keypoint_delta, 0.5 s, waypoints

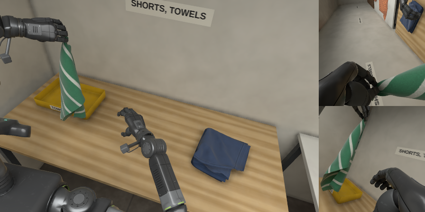R -111 678 586, -54 70 47, -21 -65 73, 70, tips 15 4 125, 21 89 125, 4 89 125, -13 89 122, -27 90 109. L -346 380 752, 24 49 84, -97 12 21, 0, tips 21 -46 122, 23 -59 126, 4 -48 122, -13 -50 122, -27 -52 109. Base. Camera 1010, 5 69 72, 100 -8 0

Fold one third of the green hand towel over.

R501500499499497504501503498t501500500i500500500m500500500r500500500l500501500 L501500499501499501501499501t500470481i496526488m501503498r500500500l500501500 B489372444
